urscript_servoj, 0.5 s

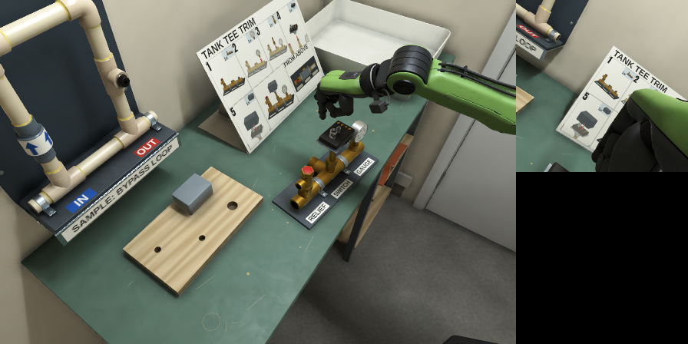R joints 28 20 75 -59 24, 661 -373 202, 18 -9 -98, 88 -44 20, 0, tips 21 44 80, 17 48 125, 6 44 75, -10 40 66. Torso joints 901. Base. Camera 666 288 773, 14 -63 -77, -98 -21 -1
servoj([0.4958, 0.3552, 1.3129, -1.0326, 0.4203])
rq_move(255)
set_thumb([0.021, 0.044, 0.080])
set_index([0.017, 0.048, 0.125])
set_middle([0.006, 0.044, 0.075])
set_ring([-0.010, 0.040, 0.066])
set_torso([0.901])
set_base([0.000, 0.000, 0.0000])

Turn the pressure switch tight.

servoj([0.4546, 0.3611, 1.2716, -0.9438, 0.4299])
set_thumb([0.021, 0.045, 0.080])
set_middle([0.006, 0.044, 0.074])
set_base([0.000, 0.000, 0.0002])
